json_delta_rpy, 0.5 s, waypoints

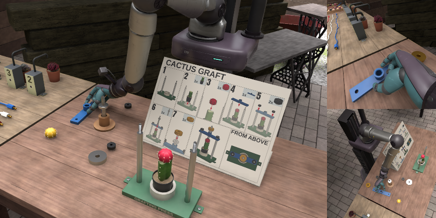R 339 -350 848, 48 -47 -74, -70 -71 0, 33, tips 15 14 124, 15 80 125, 6 43 75, -10 40 66, -21 39 60. Base. Camera 1140 333 1479, -78 -35 -52, -44 90 5

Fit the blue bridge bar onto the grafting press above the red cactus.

{"arm": {"position": {"x": 0.5, "y": -0.5, "z": -1.1}, "rotation": {"roll": 0.4, "pitch": -0.5, "yaw": -0.5}, "grip": 0.16, "thumb": {"thumb_x": 0.0, "thumb_y": 12.0, "thumb_z": 0.0}, "index": {"index_x": 0.0, "index_y": -12.0, "index_z": 0.0}, "middle": {"middle_x": -0.7, "middle_y": 0.0, "middle_z": -0.4}, "ring": {"ring_x": 0.0, "ring_y": 0.0, "ring_z": 0.3}, "little": {"little_x": 0.6, "little_y": -0.2, "little_z": -0.6}}, "base": {"forward": 0.0, "left": -0.1, "turn_left": 0.0}}
